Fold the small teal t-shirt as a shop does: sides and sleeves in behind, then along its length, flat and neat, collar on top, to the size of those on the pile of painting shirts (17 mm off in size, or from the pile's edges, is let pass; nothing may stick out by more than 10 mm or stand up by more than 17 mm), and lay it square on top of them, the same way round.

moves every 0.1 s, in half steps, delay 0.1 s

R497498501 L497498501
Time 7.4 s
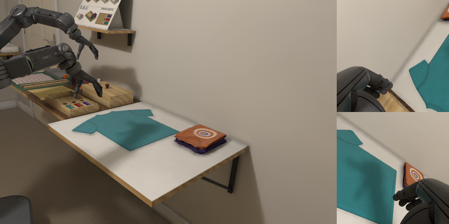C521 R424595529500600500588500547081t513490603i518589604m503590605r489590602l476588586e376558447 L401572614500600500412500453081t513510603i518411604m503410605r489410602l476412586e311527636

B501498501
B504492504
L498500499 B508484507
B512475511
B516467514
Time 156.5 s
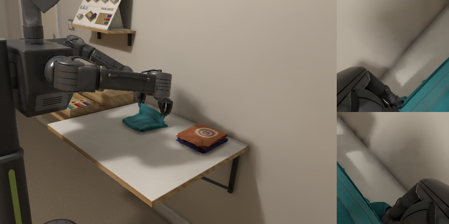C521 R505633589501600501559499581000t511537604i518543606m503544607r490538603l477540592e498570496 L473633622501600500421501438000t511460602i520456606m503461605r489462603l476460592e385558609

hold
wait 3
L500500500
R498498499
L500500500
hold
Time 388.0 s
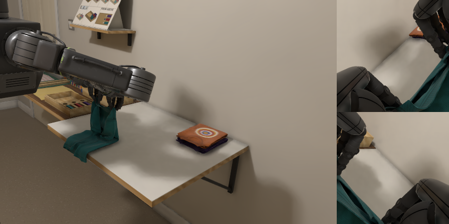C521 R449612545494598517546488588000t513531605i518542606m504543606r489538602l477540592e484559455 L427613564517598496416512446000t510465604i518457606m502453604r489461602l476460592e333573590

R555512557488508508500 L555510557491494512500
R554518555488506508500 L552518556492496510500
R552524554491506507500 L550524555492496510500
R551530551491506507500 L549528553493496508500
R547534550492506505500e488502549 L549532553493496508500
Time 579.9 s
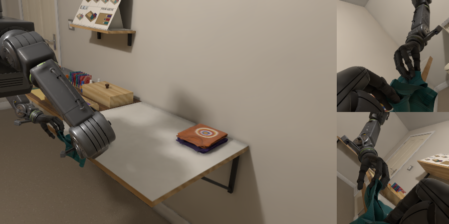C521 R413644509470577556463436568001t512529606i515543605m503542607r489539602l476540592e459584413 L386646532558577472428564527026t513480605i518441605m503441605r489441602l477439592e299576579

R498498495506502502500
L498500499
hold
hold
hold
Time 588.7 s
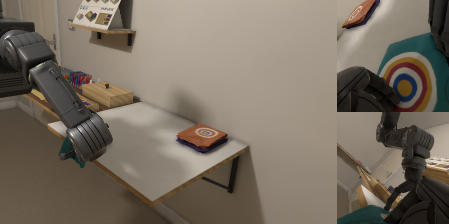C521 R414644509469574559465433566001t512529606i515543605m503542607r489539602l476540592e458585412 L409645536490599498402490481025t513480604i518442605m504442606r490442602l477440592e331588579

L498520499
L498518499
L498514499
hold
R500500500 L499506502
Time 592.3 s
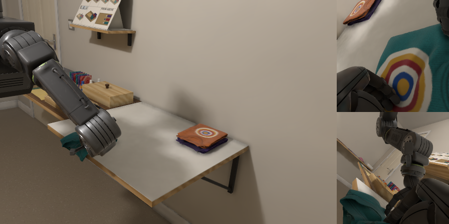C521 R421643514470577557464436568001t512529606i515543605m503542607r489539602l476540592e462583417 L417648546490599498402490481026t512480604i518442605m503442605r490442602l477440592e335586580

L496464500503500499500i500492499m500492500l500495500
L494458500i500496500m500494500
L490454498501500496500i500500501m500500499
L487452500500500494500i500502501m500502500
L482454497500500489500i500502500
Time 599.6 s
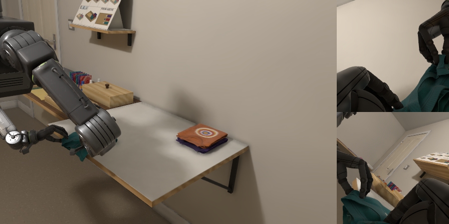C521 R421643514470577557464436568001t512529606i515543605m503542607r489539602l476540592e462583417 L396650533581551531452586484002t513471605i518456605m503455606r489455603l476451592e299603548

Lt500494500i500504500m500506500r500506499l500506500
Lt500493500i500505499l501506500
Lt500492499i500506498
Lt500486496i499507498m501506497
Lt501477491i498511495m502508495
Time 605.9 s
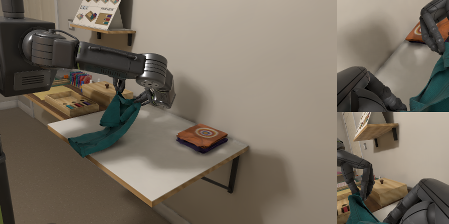C521 R474608561419553524512475596001t511529606i515542605m504542607r489539602l476540592e493551466 L451606583505599487409500459000t514470606i521460605m507458608r489462602l477460592e352573598

B528500499
R492494493 B515500500
hold
hold
hold
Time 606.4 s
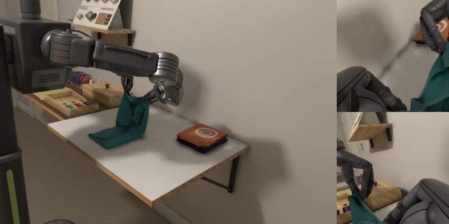C521 R481607568419553524511474596001t511529606i515542605m504542607r489539602l476540592e502551474 L457606590506599487409500459000t514470606i521460605m507458608r489462602l477460592e361573607

hold
hold
hold
hold
hold
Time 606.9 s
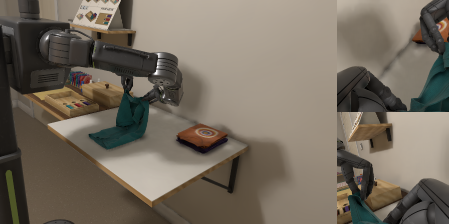C521 R481607568419553524512475596001t511529606i515542605m504542607r489539602l476540592e502551475 L457606590506599487409500460000t514470606i521460605m507458608r489462602l477460592e361573607

hold
hold
hold
hold
hold
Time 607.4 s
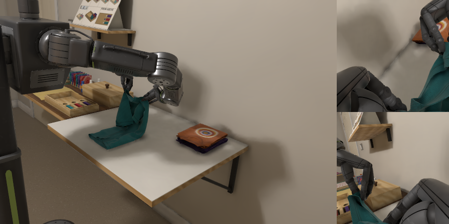C521 R481607568419553524512475596001t511529606i515542605m504542607r489539602l476540592e502551475 L457606590506599487409500459000t514470606i521460605m507458608r489462602l477460592e361573607

R500502500501504503500 L499502502
R503508503500506504500 L502508505499498502500
R506514507501510509500 L505514508499498504500
R509516510500512511500 L507516511499496504500
R509518510501514513500 L508518514499496504500
R510520512501514513500 L510520514497496503500
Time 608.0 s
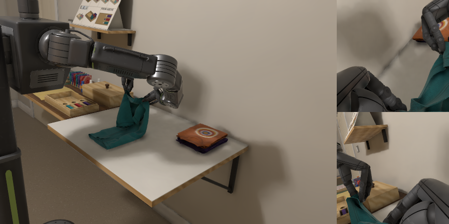C521 R482609569418550527516475595001t511529606i515542605m504542607r489539602l476540592e501553475 L458607591504599487409498459000t514470606i521460605m507458608r489462602l477460592e362574607

R510522512503516514500 L510522514496496505500
R511524515503518516500 L511524515496496505500
R511524515503518516500 L513526518498496506500
R514526514503520516500 L512526519498496506500
R512526513502520518500 L512528519498496506500
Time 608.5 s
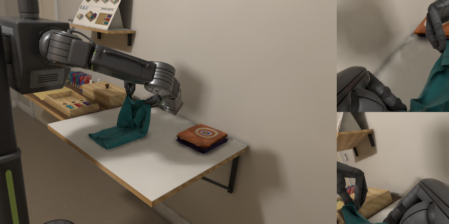C521 R484613572417542537529476593001t511529606i515542605m504543607r489539602l476540592e499560476 L460612594502599484410494456000t514470606i521460605m507458608r489462602l477460592e364575606

R514528514502522518500 L512528519496494505500
R511528515501522520500 L514530520496494505500
R513528516499524519500 L514530520496494505500
R513528516499526519500 L516532521498494506500
R511528515499526519500 L516532521499494504500
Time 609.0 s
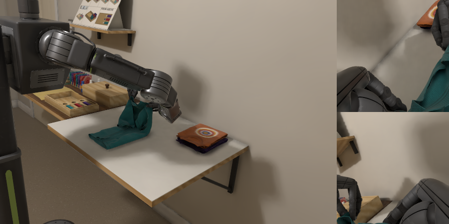C521 R487618575418531548544479587001t511529606i515542605m504543607r489539602l476540592e497567477 L463618598498598482412490454000t514470606i521460605m507458607r489462602l477460592e368576604

R512528513499526519500 L516532521499494504500
R512530513497526520500 L516532521499496504500
R510528512497528520500 L516534521497496503500
R510528512497528520500 L516534519497496503500
R508528512496528518500 L516534519497494503500
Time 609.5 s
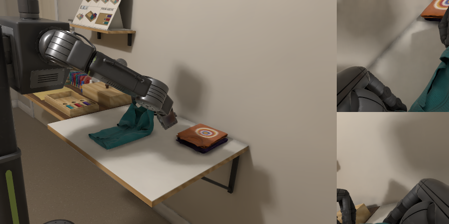C521 R490623579424521562560487579001t511529606i515542605m504543607r489539602l476540592e493574477 L467625602496598480414486451000t514470606i521460605m507458607r489462602l477460592e372577602

R509528510494528517500 L516534519
R507526509494528517500 L514534518499496502500
R508526507494526517500 L513536518499496502500
R506526507494526515500 L511534515
R506526507492526514500 L510534514
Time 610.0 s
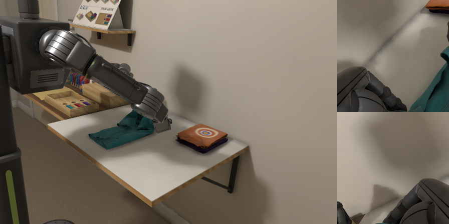C521 R493629581434515574575498567001t511529606i515542605m503543607r489539602l476540592e490581475 L470632606494597478416483449000t514470606i521460605m507458607r489462602l477460592e377579599

R503524508493526512500 L508534512500498500500
R504524506491524512500 L507532511
R502522505492522510500 L507532509
R502522505492522510500 L505530508
R500520504493520508500 L506528507
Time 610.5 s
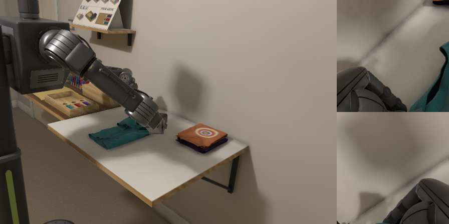C521 R495634583446514583584508553001t511529605i515542605m503543607r489539602l476540592e485588473 L472638609494597477416483448000t514470606i521460605m507458607r489462602l477460592e381580597

R500520504493518508500 L504526506
R501518503493516506500 L502524505
R502516501493514506500 L502520505
R500510500496510505500 L501514503
hold
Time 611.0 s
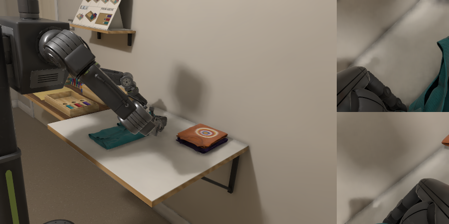C521 R496638584455515588589515543001t511529605i515542605m503543607r489539602l476540592e479594472 L473644610494597477416483448000t514470606i521460605m507458607r489462602l477460592e384581594

hold
R498498499500502500500
hold
hold
hold
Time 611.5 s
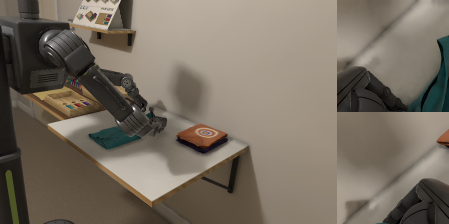C521 R496639584457516589590516540001t511529605i515542605m503543607r489539602l476540592e478596472 L474645610494597477417483448000t514470606i521460605m507458607r489462602l477460592e384581594

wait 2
R496498499
Rt504521492i502492497m500495497r500503500l499504501
Rt502505497i502504500m500507499r500510501l498511501
Rt502492499i502516500m500513499r500520501l500519501
Rt501489499i501518500m500516498r500519501l501519500
Rt501487500i501517499m500512499r501511499l502511499
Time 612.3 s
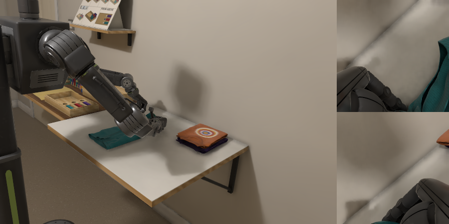C521 R496639584458516589590516540007t512529604i517547607m503550606r489550603l475551593e477596471 L474645610494597477417483448000t514470606i521460605m507458607r489462602l477460592e384581594

Rt500494500i500508499m500506500l501505499
Ri500502499
Ri500499500
hold
hold
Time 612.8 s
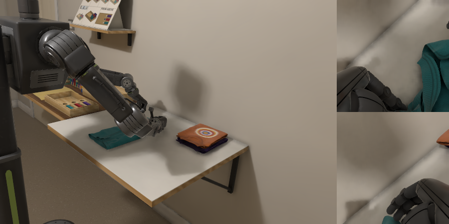C521 R496639584458516589590516540031t513518604i518561605m503561605r490561602l477563592e477596471 L474645610494597477417483448000t514470606i521460605m507458607r489462602l477460592e384581594

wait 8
R501494492
R506492483
R512488475
R514486469e518484475
R515484465e521482472
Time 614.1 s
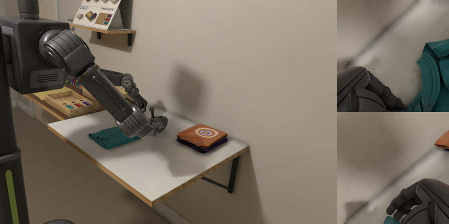C521 R497638582458516589590516540031t513518604i518561605m503561605r490561602l477563592e478596470 L474645610494597477417483448000t514470606i521460605m507458607r489462602l477460592e384581594

R516484463e521480472
R518482464e523476472
R516482463501498498500e523474474
R515482465502496494500
R513482464505494493500
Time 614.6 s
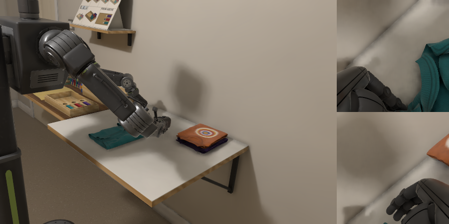C521 R501635575458516589590516540031t513518604i518561605m503561605r490561602l477563592e482592463 L474645610494597477417483448000t514470606i521460605m507458607r489462602l477460592e384581594

R513482466506492489500
R510480467507490488500
R507480471506486485500
R504480472506484483500
R501482475508482479500
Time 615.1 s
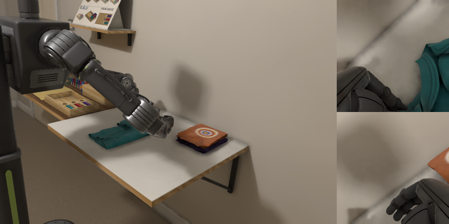C521 R504632569453516587589507546031t513518604i518561605m503561605r490561602l477563592e486586459 L474645610494597477417483448000t514470606i521460605m507458607r489462602l477460592e384581594

R500482478508480478500
R496482482510478474500
R496482483511476472500
R493482485510476467500
R490480488511474466500
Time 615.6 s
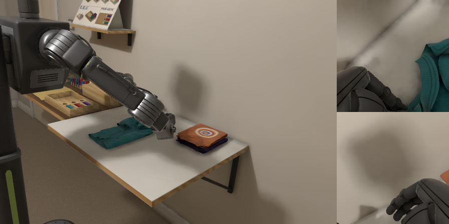C521 R503629565445519581581490558031t513518604i518561605m503561605r490561602l477563592e490581459 L474645610494597477417483448000t514470606i521460605m507458607r489462602l477460592e384581594

R487482489510472463500
R485482490508472462500
R482482491507472460500
R479482492505472459500
R477482493504472456500
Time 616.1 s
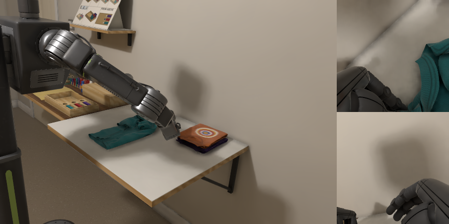C521 R501626563437530572564468570031t513518604i518561605m503561605r490561602l477563592e492577461 L474645610494597477417483448000t514470606i521460605m507458607r489462602l477460592e384581594

R476482495502472456500
R474482495500474455500
R472482494498476454500
R471482491495478456500
R471484491492480454500
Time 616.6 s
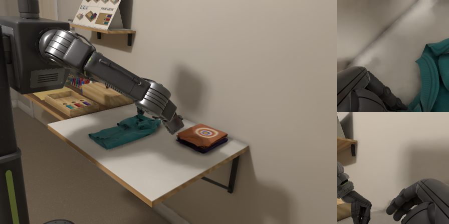C521 R496623561437549561539452579031t513518604i518561605m503561605r490561602l477563592e495572461 L474645610494597477417483448000t514470606i521460605m507458607r489462602l477460592e384581594

R470484489489484455500
R470484489487486455500
R471484487485490456500
R469486486484492458500
R467486485481494459500
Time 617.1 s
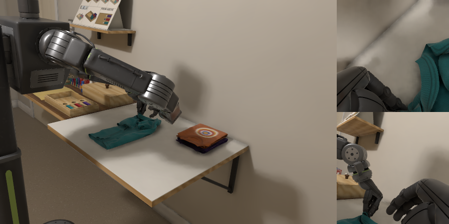C521 R492621559450570550516451585031t513518604i518561605m503561605r490561602l477563592e498565457 L474645610494597477417483448000t514470606i521460605m507458607r489462602l477460592e384581594

R468488484481496461500
R468488484478498462500
R466490483477500464500
R467490481479502466500
R467490481478504468500
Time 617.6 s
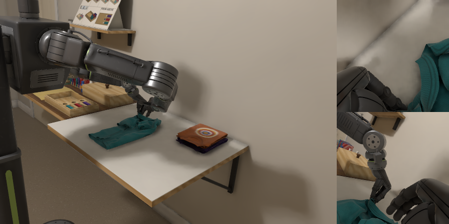C521 R486620555470587539503460592031t513518604i518561605m503561605r490561602l477563592e500555454 L474645610494597477417483448000t514470606i521460605m507458607r489462602l477460592e384581594

R467490481477506470500
R467492481476506472500
R467494479475508476500
R467494479476508478500e503446537
R467496479475510480500e503460531
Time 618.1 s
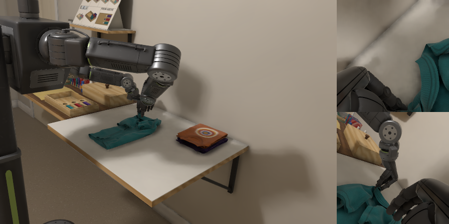C521 R481619551488596526501474597031t513518604i518561605m503561605r490561602l477563592e502542458 L474645610494597477417483448000t514470606i521460605m507458607r489462602l477460592e384581594

R467496479477510483500e502472529 Le506494502
R467498479477510487500e501476530
R467498479476510489500e501480530
R467498479477510493500e500486528
R469498480478510496500e499494525
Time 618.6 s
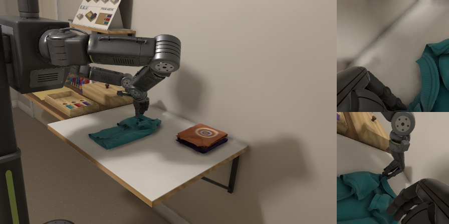C521 R476619547500599512506488599031t513518604i518561605m503561605r490561602l477563592e503536463 L474645610494597478417483448000t514470606i521460605m507458607r489462602l477460592e384580594

R468498482479510499500e500496523
R470500482481512499500e500500523
R470500482482512502500e501498520
R470500482482512502500e501500520
R472500483482512502500e502502518
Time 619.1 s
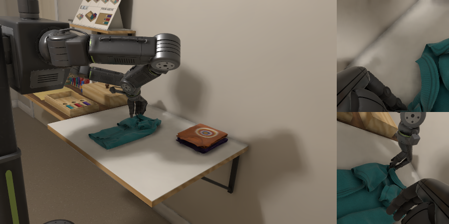C521 R470619543501600498514501599031t513518604i518561605m503561605r490561602l477563592e503536467 L474645610494597477417483448000t514470606i521460605m507458607r489462602l477460592e384581594

R474500484484510503500e501506513
R476498485486510503500e500508511
R478500485486510503500e500510513
R477500487486510503500e500514513
R479500488488508504500e501510509
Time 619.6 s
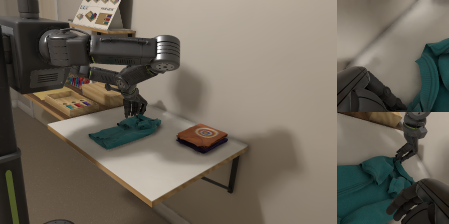C521 R466619540498599488521512597031t513518604i518561605m503561605r490561602l477563592e503537469 L474645610494597477417483448000t514470606i521460605m507458607r489462602l477460592e384581594

R484500492490506503500e502512507
Re500506504
hold
hold
hold
hold
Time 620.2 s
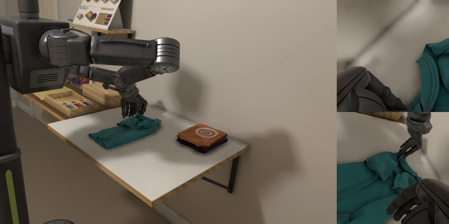C521 R463619539496598483524517596031t513518604i518561605m503561605r490561602l477563592e503539470 L474645610494597477417483448000t514470606i521460605m507458607r489462602l477460592e384581594

hold
R496498499
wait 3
R489504500500498500500t500501500i500499500m500499500r500498500l500498500
R483510500t500506499i500496499m500498499
R476518502500496500500t500502500i500497500m500497500
R470520501500494500500t500505499i500497499
R467524503500494500500t501511497i500494499m500496499
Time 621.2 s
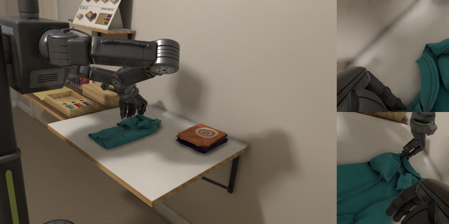C521 R461621539496598483522517596025t513521604i518558605m503559605r490559602l477561592e503540472 L474645610494597477417483448000t514470606i521460605m507458607r489462602l477460592e384581594

R463526501500494500500t500499500i500501500m500499500
R461530502500492500500m500501500
R461532502500490500500
R459534502502490501500t500497501
R461534502502490501500
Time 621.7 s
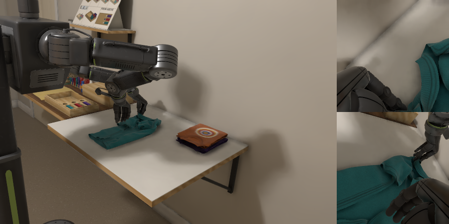C521 R454626539497598483517518597024t513521604i518558605m503558605r490559602l477561592e502545477 L474645610494597477417483448000t514470606i521460605m507458607r489462602l477460592e384581594

R461536502500490500500
R462536505500488500500e488528536
R464538506500488500500e488526536
R466538504500486500500
R471536504500486500500
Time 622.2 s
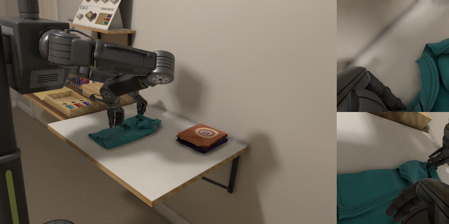C521 R447634540498598483510518598025t513520604i518558605m503558605r490559602l477561592e500551483 L474645610494597477417483448000t514470606i521460605m507458607r489462602l477460592e384581594

R473534505500486500500
R474532505502488501500
R477532504502488501500
R479528505500490500500
R482524504500492500500
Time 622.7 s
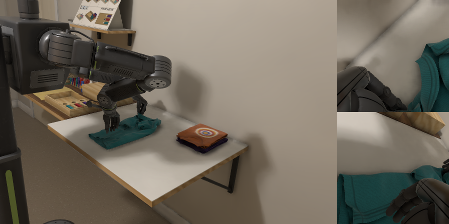C521 R443641541500598483501517598025t513520604i518558605m503558605r490559602l477561592e498556488 L474645610494597477417483448000t514470606i521460605m507458607r489462602l477460592e384581594

R489520502500494500500
R494520500
R498520499
R498522499
R498524499
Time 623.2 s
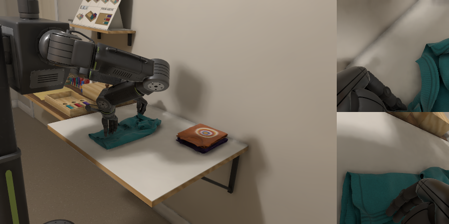C521 R441645542500598482498518598025t513520604i518558605m503558605r490559602l477561592e496560490 L474645610494597477417483448000t514470606i521460605m507458607r489462602l477460592e384581594

R498524499
R498522499e493510506
R499518497
R499512497
hold
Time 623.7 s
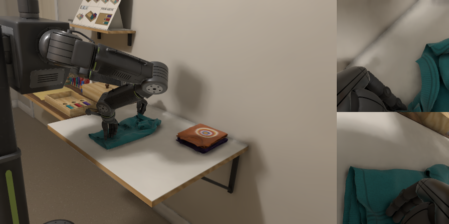C521 R441649542500598482498518598025t513520604i518558605m503558605r490559602l477561592e495562490 L474645611494597477417483448000t514470606i521460605m507458607r489462602l477460592e384581594

R495502496
R491502495
R486502492i500500501
R482502491
R478502490
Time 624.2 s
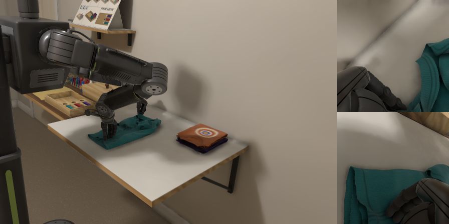C521 R440650541500599483498517599025t513520604i517557605m503558605r490559602l477561592e495563490 L474645610494597477417483448000t514470606i521460605m507458607r489462602l477460592e384581594

R477502487
R475502486m500500501
R475502486i500502501
R473502486i500503500
R473502486
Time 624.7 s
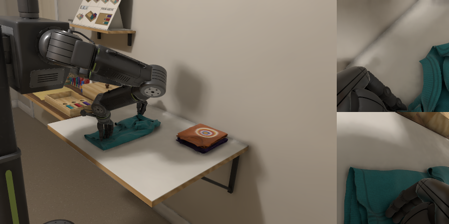C521 R436649540500599483498517599024t513520604i517557606m503558606r490559602l477561592e494566490 L474645610494597477417483448000t514470606i521460605m507458607r489462602l477460592e384581594

R471502485i501503500
R471502485
R473502486m500501500e492512510
R473502486e492510510
R475502486e492510510
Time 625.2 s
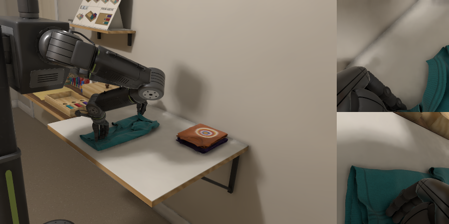C521 R431650537500599483498517599025t513520604i518558605m503558606r490559602l477561592e492568491 L474645610494597477417483448000t514470606i521460605m507458607r489462602l477460592e384581594

R475502486
R475502486m501501500
R477502487i500502501
R481502488
R483502489
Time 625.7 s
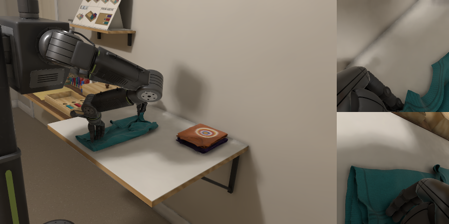C521 R427649535500599483498517599026t513520604i518559605m504559605r490559602l477561592e491571492 L474645610494597477417483448000t514470606i521460605m507458607r489462602l477460592e384581594

hold
Rm499499499
Ri501501500
Rm499499500
hold
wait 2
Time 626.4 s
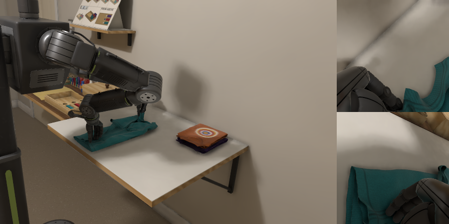C521 R425649534500599483498517599025t513520604i518558606m503558605r490559602l477561592e490572493 L474645610494597477417483448000t514470606i521460605m507458607r489462602l477460592e384581594

Ri500500501
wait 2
L500502500
Ri500501499 L500506500
L501512503
L501516503
L501516503
L501514503
